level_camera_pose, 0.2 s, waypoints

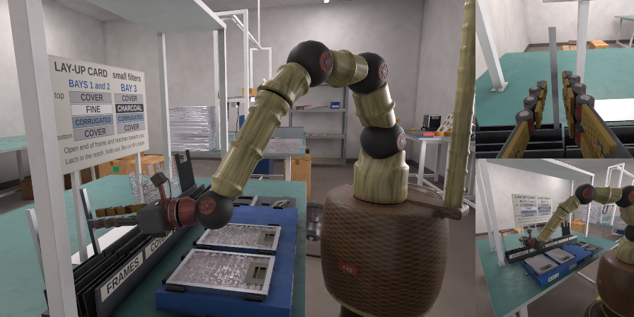R -321 261 686, -97 15 21, 21 0 98, 22. Base. Camera 1152, 0 17 98, 100 2 0
R420565421403515521521500598022 B500500500

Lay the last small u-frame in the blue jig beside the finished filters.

R416566422403515521521500598022
